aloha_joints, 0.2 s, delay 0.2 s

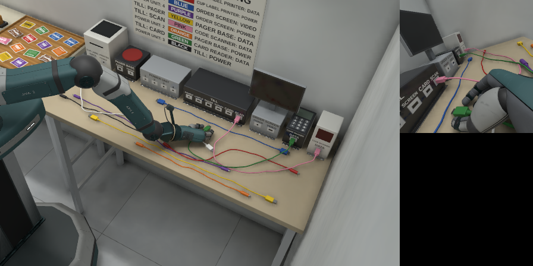R joints -44 75 78 -42 72, 571 549 864, 8 88 -46, 100 -9 0, 15, tips 15 26 124, 15 68 125, 6 44 74. Torso joints 711. Base. Camera 1001 -458 2039, -28 61 -74, 88 47 6
[-0.772, 1.306, 1.368, -0.726, 1.263, 0.16, 0.015, 0.026, 0.124, 0.015, 0.068, 0.125, 0.006, 0.044, 0.074, 0.711, 0.000, 0.000, 0.000]

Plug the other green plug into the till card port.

[-0.773, 1.322, 1.352, -0.725, 1.263, 0.14, 0.015, 0.028, 0.124, 0.015, 0.065, 0.125, 0.006, 0.043, 0.075, 0.711, 0.000, 0.000, 0.000]
